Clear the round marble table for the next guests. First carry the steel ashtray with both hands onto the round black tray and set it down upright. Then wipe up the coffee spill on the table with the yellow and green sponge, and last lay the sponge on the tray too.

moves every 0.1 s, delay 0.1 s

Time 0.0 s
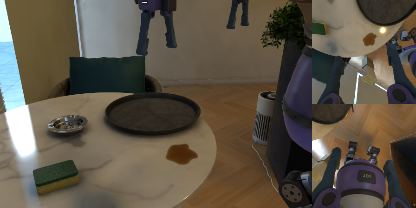C522 R574531505500600500565500576100e629488563 L501535421500600500565500576100e553490361

hold
L499500500
L495501498501497501500
L489502496503493503500e499510496
L482504493505489504500e497518494
L476507490506484505500e495526493
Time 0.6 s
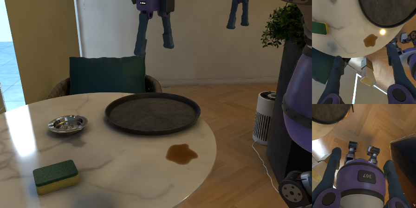C522 R574531505500600500565500576100e629488563 L498535420497600503559499581100e553495360

L470510488508480506500e494532493
L466514488509477506500e494537494
L462518488510474506500e491543498
L460523489511471505500e490547501
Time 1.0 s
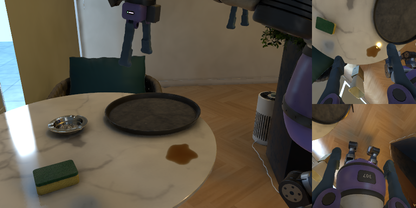C522 R574531505500600500565500576100e629488563 L484540415486598513531492595100e550511357

L459527492512469504500e488548506
L460532496512468502500e488550513
L461535502512469501500e486549520
L464538509511470500500e486548526
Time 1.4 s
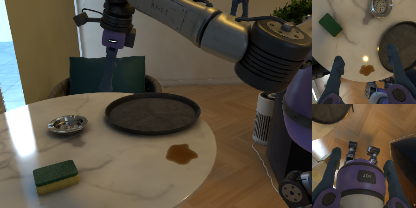C522 R574531505500600500565500576100e629487563 L466553412474594522485474595100e544532363

L467538517510471499500e486543531
L471537524510473498500e487537534
L475535529509476498500e487532537
L480531532507479498500e489528538
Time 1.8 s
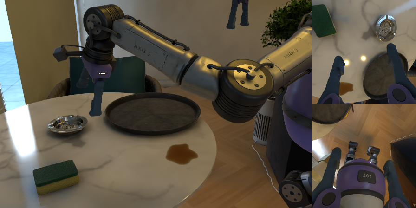C522 R574531505500600500565500576100e629487563 L451572422467591524444460573100e538549378

L484526534506481498500e490522537
L488520533505484498500e492516534
L491515530504488498500e494512530
L494511525503491499500
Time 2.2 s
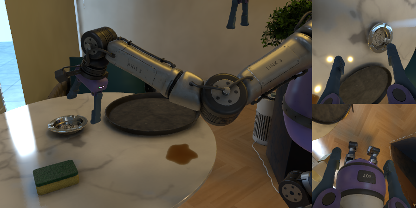C522 R574531505500600500565500576100e629487563 L446581435465591523428458555100e535557394

L497508518501494500500
L498504510501497500500
L499501504
hold
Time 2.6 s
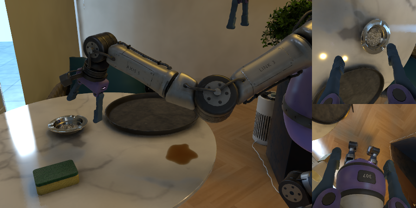C522 R574531505500600500565500576100e629488563 L445583441464591523423458548100e534558398

hold
hold
L498505501500500500460
L495512503500500500460
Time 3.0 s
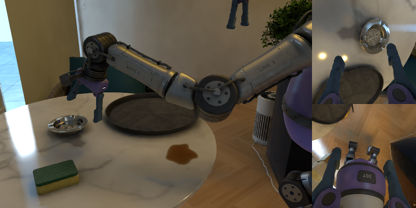C522 R574531505500600500565500576100e629488563 L444584442464591523423458548100e534558398

L492519505500500500460
L490523505500500500460
L489525506500500500460
L489524506499500501468
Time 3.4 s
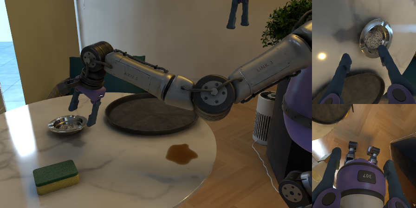C522 R574531505500600500565500576100e629488563 L441592443465591523423458548060e533559403

L492520506
L494516504
L495512503
L496509502
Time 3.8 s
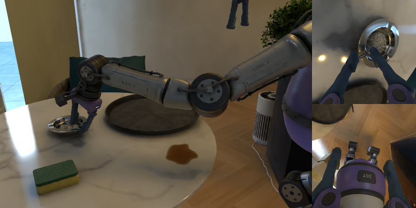C522 R574531505500600500565500576100e629488563 L437601446464591522424458549028e532559408

hold
hold
L500500500
hold
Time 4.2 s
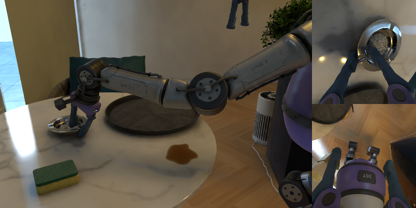C522 R574531505500600500565500576100e629488563 L437603446464591522424458549028e532559409

L501500499500500500491
L507500495500502500500
L514500489500504500500
L522501482501505500500
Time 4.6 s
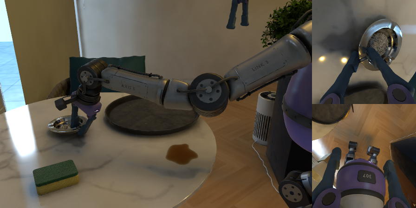C522 R574531505500600500565500576100e629488563 L439603445464591523425458551019e534562404

L528501477501507499500
L532500473500508499500
L535500471500509500500
L536500471500509500500
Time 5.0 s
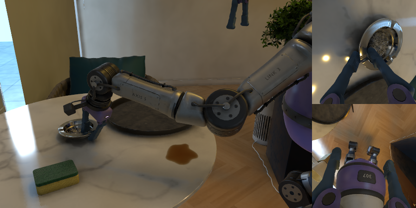C522 R574531505500600500565500576100e629488563 L451603434467590527430457558019e544567386

L536501471500509499500
L536501472500509499500
L537501472500509499500
L538501473500509499500
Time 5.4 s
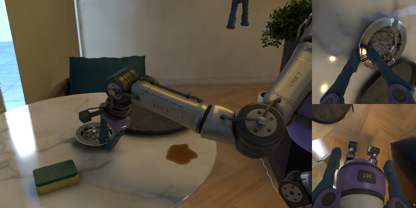C522 R574531505500600500565500576100e629488563 L467602422470590531439457567019e557567369

L539501476500510499500
L541501480500510499500
L542501483500509499500
L541502487499508499500
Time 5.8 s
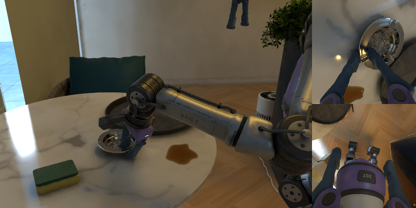C522 R574531505500600500565500576100e629488563 L485602412475590535450457575019e572569359

L537501492499508499500
L528501496500506499500
L519501498500504499500
L510501499
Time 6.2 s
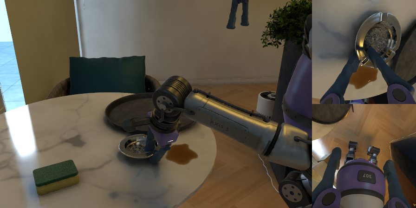C522 R574531505500600500565500576100e629488563 L499602408479590537457457580019e583571356

hold
L500501500
L500501500
hold
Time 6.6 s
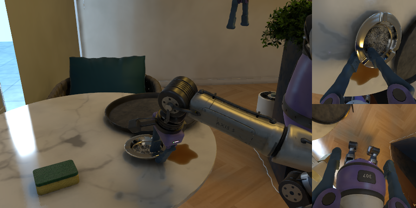C522 R574531505500600500565500576100e629488563 L501603408480591537458458580019e583571356

L500500500500500500491
hold
hold
hold
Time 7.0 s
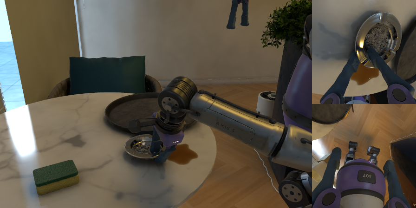C522 R574531505500600500565500576100e629488563 L501602408480591537458458580016e583571356

hold
hold
hold
hold
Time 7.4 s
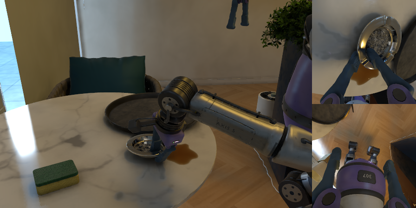C522 R574531505500600500565500576100e629488563 L501602408480590538458457580015e583571356

R498505494498501502460 L508498502495502498500
R497511487495501505460 L516494503491504496500
R495518479492502508460 L523494505491505496500
R493523472490503510460 L528497506494506496500
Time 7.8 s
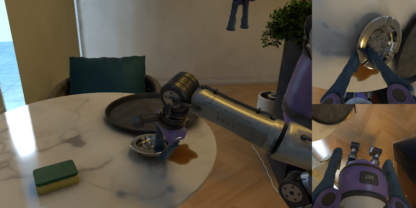C522 R573534501495600495566507575073e629491564 L505600409484594531459465585015e582569354

R491527467488503512461 L530499506497511498500
R490529464486503514500 L530501506499517499500
R490530463486503514500 L524501506499521499500
R490530463486503514500 L516501506499525499500
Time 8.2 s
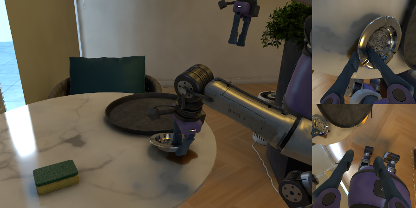C522 R569546487476594478565533568023e626500566 L518600412492595530476469592015e587568352

R490531463486504514500 L510501506499527499500
R490531463485504514500 L507501506499527500500
R490530463486503514500 L505501507500527500500e484486496
R489531464487503513500 L504501509500527500500
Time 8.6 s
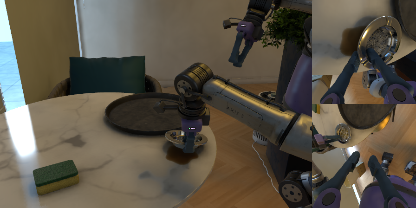C522 R565560470456581461559559555021e622512564 L523600414504595530514470594015e582563351

R488532466488502512500 L504501510499527500500
R486534470490502510500 L504501512499527500500
R484537473493502507500 L503502513501526499500
R483538476496502505500 L503504512503524498500
